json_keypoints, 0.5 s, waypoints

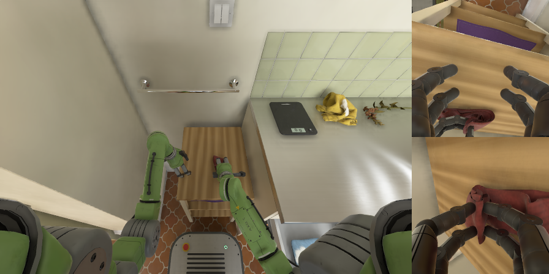R 476 -78 119, 73 5 -68, -68 -4 -73, 7, tips 19 -13 145, 18 10 144, -18 11 145, -18 -12 145. L 464 108 124, 7 -30 -95, 97 24 0, 60, tips 18 38 147, 18 -38 146, -18 -38 147, -18 38 147. Base. Head 0 53. Camera 106 0 847, 60 0 -80, 0 -100 0
{"right": {"points": [387.8, -83.3, 200.8, 484.8, -77.1, 129.1, 466.3, -78.3, 109.1], "thumb": [18.6, -12.8, 145.3], "index": [18.4, 10.4, 144.3], "middle": [-18.4, 10.8, 144.9], "ring": [-18.4, -11.7, 144.8]}, "left": {"points": [455.8, 143.3, 238.0, 503.2, 117.3, 123.7, 425.8, 98.1, 123.8], "thumb": [18.2, 37.8, 146.7], "index": [18.4, -37.9, 146.5], "middle": [-18.4, -37.9, 146.5], "ring": [-18.4, 37.7, 146.8]}, "base": [0.0, 0.0, 0.000], "head": [0.000, 0.921]}

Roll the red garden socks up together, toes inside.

{"right": {"points": [406.8, -82.0, 222.3, 494.0, -76.5, 134.9, 443.7, -79.8, 104.4], "thumb": [18.6, -27.9, 146.3], "index": [18.4, 27.2, 146.6], "middle": [-18.4, 27.8, 146.4], "ring": [-18.4, -27.7, 146.6]}, "left": {"points": [456.7, 143.0, 238.1, 503.7, 117.4, 123.5, 426.5, 98.2, 123.8], "thumb": [18.2, 38.0, 146.8], "index": [18.4, -37.7, 147.1], "middle": [-18.4, -38.0, 146.9], "ring": [-18.4, 38.0, 146.8]}, "base": [0.5, 0.2, 0.000], "head": [0.007, 0.922]}
